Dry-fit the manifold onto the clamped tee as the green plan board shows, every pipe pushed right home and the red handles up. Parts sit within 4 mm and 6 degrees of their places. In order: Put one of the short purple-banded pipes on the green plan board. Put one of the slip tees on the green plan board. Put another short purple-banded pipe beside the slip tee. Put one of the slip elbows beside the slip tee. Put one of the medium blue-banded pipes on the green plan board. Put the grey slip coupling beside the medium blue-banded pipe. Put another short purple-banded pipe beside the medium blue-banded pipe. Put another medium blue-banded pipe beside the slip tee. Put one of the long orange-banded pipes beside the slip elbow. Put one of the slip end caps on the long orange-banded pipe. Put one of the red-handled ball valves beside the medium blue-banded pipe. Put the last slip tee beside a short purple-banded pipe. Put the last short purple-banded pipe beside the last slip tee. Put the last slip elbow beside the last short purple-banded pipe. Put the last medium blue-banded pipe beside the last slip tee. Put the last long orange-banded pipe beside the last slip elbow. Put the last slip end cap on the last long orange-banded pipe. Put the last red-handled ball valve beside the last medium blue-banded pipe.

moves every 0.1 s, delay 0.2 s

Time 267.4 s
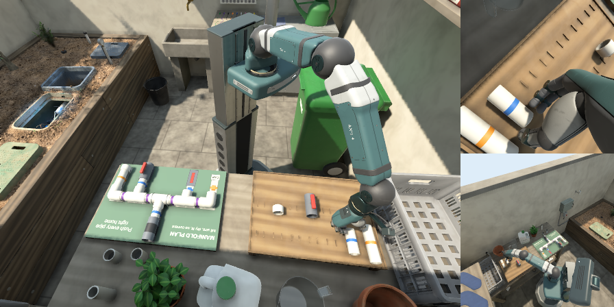C552 R601685308560580493421560509036t515521624i524572625m506572625e564573377

R504510499500502500500
R505506499500503500500
R505503499500505500500
R505501499500507500500
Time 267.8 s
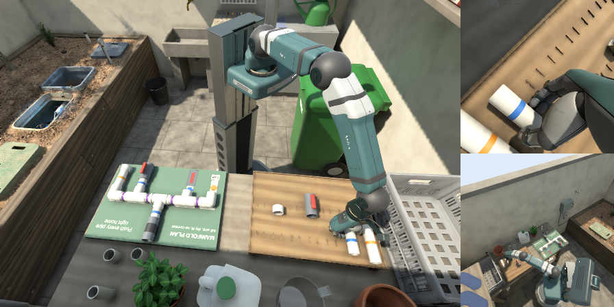C552 R602692307560580493421560510036t515521624i524572625m506572625e565580376

R504502500500506500500
R502502500
R500502500499501500500
hold
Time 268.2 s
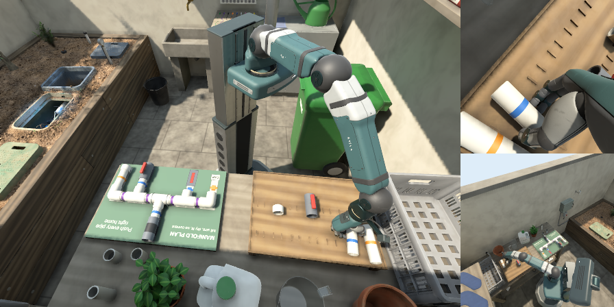C552 R604693306559580488422560516036t515521624i524573625m506572625e566582376

hold
R501501500500500500500
Rm500502500
hold
